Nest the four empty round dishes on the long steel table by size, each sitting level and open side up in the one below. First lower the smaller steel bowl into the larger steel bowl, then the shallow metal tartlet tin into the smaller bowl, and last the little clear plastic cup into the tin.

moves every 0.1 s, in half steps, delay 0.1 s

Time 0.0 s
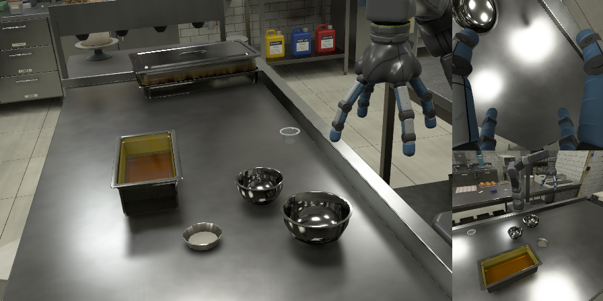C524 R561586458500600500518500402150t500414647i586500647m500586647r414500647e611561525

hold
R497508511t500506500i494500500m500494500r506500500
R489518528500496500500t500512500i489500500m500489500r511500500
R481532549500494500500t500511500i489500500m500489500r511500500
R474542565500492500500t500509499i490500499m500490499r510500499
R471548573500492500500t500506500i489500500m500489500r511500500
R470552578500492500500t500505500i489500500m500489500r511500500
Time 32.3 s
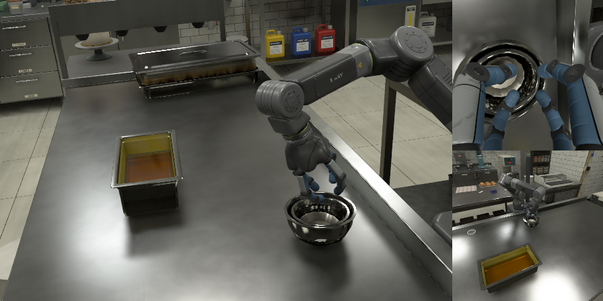C524 R545641508539591515569481431047t500468647i531500647m500531647r469500647e597580548

R498490640506526517500e573484546
R498498646506528517500m500507500e573488546
R499502650507528518500e569494544
R498502651507528518500
R498502651506528517500
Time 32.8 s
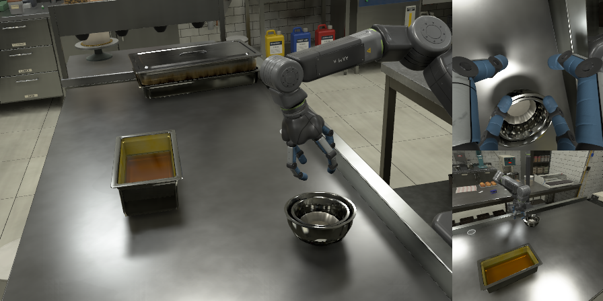C524 R544639535531594512557491419075t500455647i546500647m500546647r455500647e610577557

R498502651504530518500
R498504651504530518500e545512534
R498504651504530518500
R498504651503528517500
R498504651503528517500
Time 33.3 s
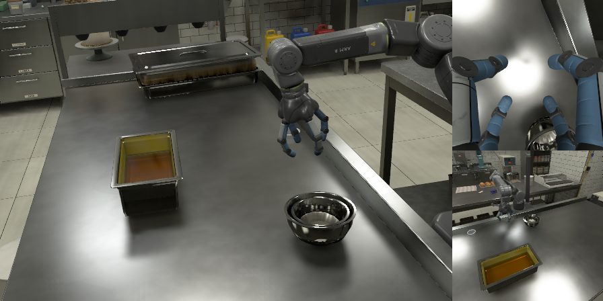C524 R543640565521597509540499409075t500455647i546500647m500546647r454500647e620578564

R498502651501530516500
R498502651501530516500
R497504650500530517500e500538531
R497504650500530517500e493544533
R498508651500530517500e484550532
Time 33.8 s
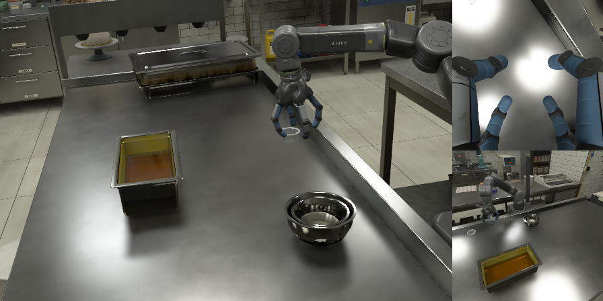C524 R541640594512599505521502402075t500455647i546500647m500546647r454500647e623583569

R498510651499530516500
R497518647499528516500
R498528640497528514500
R498534620499524513500
R500534596499520510500
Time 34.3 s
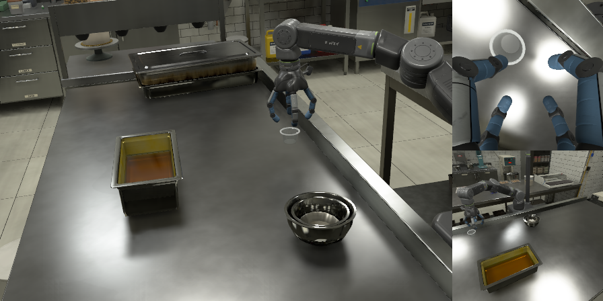C524 R540643623502600501501501400075t500455647i546500647m500546647r454500647e617594575

R500524559
R500514531
hold
hold
hold
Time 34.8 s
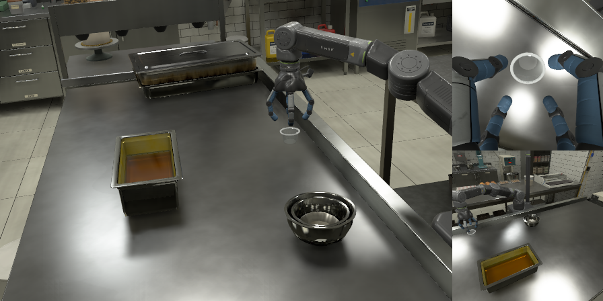C524 R540647633499600501494501400075t500455647i546500647m500546647r454500647e610602576

hold
R500520500t500504500i497500500m500497500r503500500
R499540499499500499500t500503499i496500499m500497499r504500499
R500554497t500506499i492500499m500492499r508500499
R500556497t500501500i499500500m500499500r501500500
R500550497499500499500t500504499i495500499m500495499r504500499
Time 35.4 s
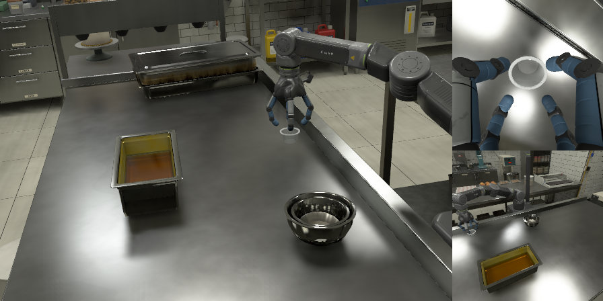C524 R540653633500600500494500400066t500459646i541500646m500541646r459500646e611603577

R500542497t500499500i500500501m500500501r499500500
R500528500
Rr499500501
Ri501500500
R500502500t500502500i496500499m500497499r502500500
